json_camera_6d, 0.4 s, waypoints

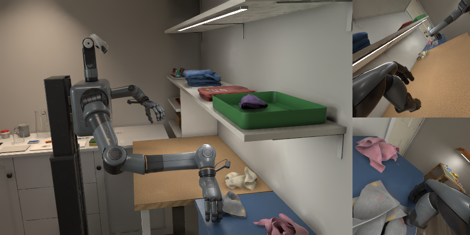R 142 357 1186, 3 97 23, 7 22 -97, 38, tips 17 20 123, 26 74 125, 6 74 125, -15 74 121. L -129 14 1980, 30 95 0, -70 22 67, 50, tips 17 -13 124, 27 -80 125, 6 -80 124, -16 -80 121. Base. Camera 1463, -4 -97 -22
{"right": {"position": [0.142, 0.357, 1.186], "rotation": [0.997, -0.045, 0.066, 0.074, 0.223, -0.972], "gripper": 0.038, "thumb": [0.017, 0.020, 0.123], "index": [0.026, 0.074, 0.125], "middle": [0.006, 0.074, 0.125], "ring": [-0.015, 0.074, 0.121]}, "left": {"position": [-0.129, 0.014, 1.980], "rotation": [-0.643, 0.199, -0.740, -0.705, 0.224, 0.673], "gripper": 0.050, "thumb": [0.017, -0.013, 0.124], "index": [0.027, -0.080, 0.125], "middle": [0.006, -0.080, 0.124], "ring": [-0.016, -0.080, 0.121]}, "base": [0.000, 0.000, 0.000]}

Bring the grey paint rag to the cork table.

{"right": {"position": [0.142, 0.360, 1.187], "rotation": [0.996, -0.048, 0.075, 0.084, 0.222, -0.971], "gripper": 0.038, "thumb": [0.016, 0.019, 0.124], "index": [0.026, 0.074, 0.125], "middle": [0.006, 0.074, 0.125], "ring": [-0.015, 0.074, 0.121]}, "left": {"position": [-0.129, 0.014, 1.980], "rotation": [-0.643, 0.199, -0.740, -0.705, 0.224, 0.673], "gripper": 0.049, "thumb": [0.017, -0.014, 0.124], "index": [0.027, -0.080, 0.125], "middle": [0.006, -0.080, 0.124], "ring": [-0.016, -0.080, 0.121]}, "base": [0.000, 0.000, -0.001]}
